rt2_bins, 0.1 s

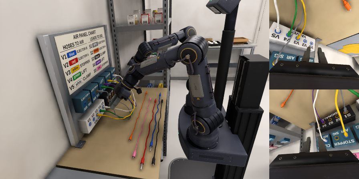R 507 -152 1092, 56 -36 -74, 55 84 0, 23. L 531 184 1015, 58 36 -73, -53 85 -1, 23. Base. Camera 212 873 1441, 24 -88 -42, -97 -23 -7

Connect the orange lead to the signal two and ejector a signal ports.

0 120 117 120 128 127 114 196 119 131 127 128 129 142 194 128 128 128
